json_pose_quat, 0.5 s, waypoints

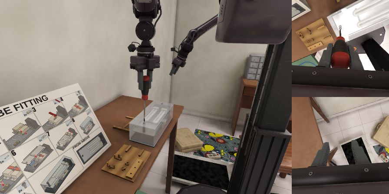R 345 -463 204, 39 -14 -91, -34 -94 0, 46. L 391 112 263, 0 0 -100, -62 -79 0, 29. Base. Camera 216 727 454, 25 -90 -35, -96 -27 2
{"right": {"position": [0.345, -0.463, 0.204], "rotation": [0.038, 0.962, -0.168, 0.212], "gripper": 0.046}, "left": {"position": [0.391, 0.112, 0.263], "rotation": [0.001, -0.946, 0.325, 0.000], "gripper": 0.029}, "base": [0.000, 0.000, 0.000]}

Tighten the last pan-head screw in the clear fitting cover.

{"right": {"position": [0.345, -0.462, 0.204]}, "left": {"position": [0.393, 0.112, 0.263], "rotation": [0.001, -0.984, -0.176, 0.001], "gripper": 0.020}}
